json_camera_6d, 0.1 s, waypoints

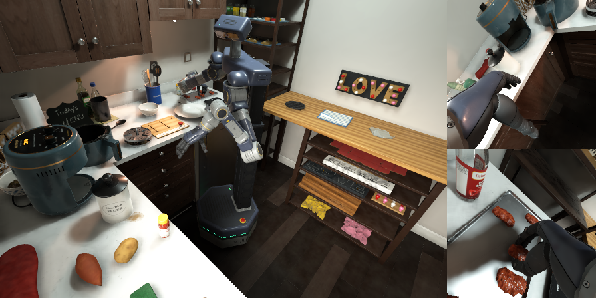R -204 -506 2136, -5 82 56, 64 -41 65, 29, tips 15 21 124, 24 64 125, 6 66 125, -9 40 59, -21 40 53. L -141 13 1050, -5 83 56, 97 -10 23, 96, tips 15 12 123, 21 -106 124, 4 -106 125, -13 -107 122, -28 -104 102. Base. Camera 818, 5 -83 -56
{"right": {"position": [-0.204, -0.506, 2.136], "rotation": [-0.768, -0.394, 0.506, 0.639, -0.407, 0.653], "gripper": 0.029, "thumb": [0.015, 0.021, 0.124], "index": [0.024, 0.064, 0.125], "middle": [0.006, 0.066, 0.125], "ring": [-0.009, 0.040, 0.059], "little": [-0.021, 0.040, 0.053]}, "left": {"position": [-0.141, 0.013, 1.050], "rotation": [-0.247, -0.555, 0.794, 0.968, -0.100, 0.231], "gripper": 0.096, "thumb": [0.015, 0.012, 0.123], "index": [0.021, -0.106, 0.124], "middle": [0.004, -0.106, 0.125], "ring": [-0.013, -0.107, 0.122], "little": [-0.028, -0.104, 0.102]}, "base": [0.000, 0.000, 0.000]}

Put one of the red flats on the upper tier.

{"right": {"position": [-0.203, -0.538, 2.114], "rotation": [-0.769, -0.389, 0.508, 0.638, -0.412, 0.651], "gripper": 0.014, "thumb": [0.016, 0.031, 0.123], "index": [0.023, 0.060, 0.124], "middle": [0.006, 0.062, 0.124], "ring": [-0.010, 0.041, 0.057], "little": [-0.021, 0.041, 0.052]}, "left": {"position": [-0.141, 0.013, 1.050], "rotation": [-0.247, -0.556, 0.794, 0.968, -0.099, 0.232], "gripper": 0.096, "thumb": [0.015, 0.012, 0.123], "index": [0.021, -0.106, 0.124], "middle": [0.004, -0.106, 0.125], "ring": [-0.013, -0.107, 0.122], "little": [-0.028, -0.104, 0.102]}, "base": [0.000, 0.000, 0.001]}
